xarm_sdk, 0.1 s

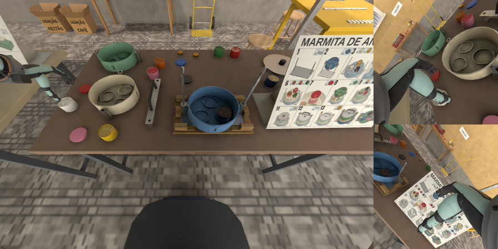R 400 -410 338, -1 0 -100, 99 17 -1, 81, tips 13 -10 103, 18 89 104, 3 90 105. L 542 429 123, -1 -1 -100, -100 0 1, 68, tips 12 1 105, 18 -80 105, 4 -80 105. Base. Head 0 43. Camera 219 0 435, 51 0 -86, 0 -100 0
right.set_servo_cartesian([399.5, -409.6, 337.7, -179.6, -0.1, 99.6])
right.set_gripper_position(850)
right.move_thumb(12.7, -10.5, 103.3)
right.move_index(17.8, 89.1, 104.2)
right.move_middle(3.4, 89.7, 105.2)
left.set_servo_cartesian([542.0, 429.3, 123.2, 179.7, -0.4, -90.2])
left.set_gripper_position(720)
left.move_thumb(12.4, 1.2, 104.6)
left.move_index(17.8, -79.5, 105.2)
left.move_middle(3.7, -79.9, 105.5)
base.move(0.0, 0.0, 0.0)
head.move(0.0, 43.0)

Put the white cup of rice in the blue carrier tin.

right.set_servo_cartesian([399.6, -409.9, 337.6, -179.6, -0.1, 99.6])
right.move_thumb(12.6, -10.3, 103.3)
right.move_index(17.8, 89.0, 104.3)
right.move_middle(3.4, 89.6, 105.3)
left.set_servo_cartesian([552.1, 474.6, 103.6, 180.2, 0.1, -83.7])
left.set_gripper_position(717)
left.move_thumb(12.2, 1.1, 104.6)
left.move_index(17.8, -80.0, 105.2)
left.move_middle(3.7, -80.0, 105.5)
base.move(-0.1, 0.2, 0.0)
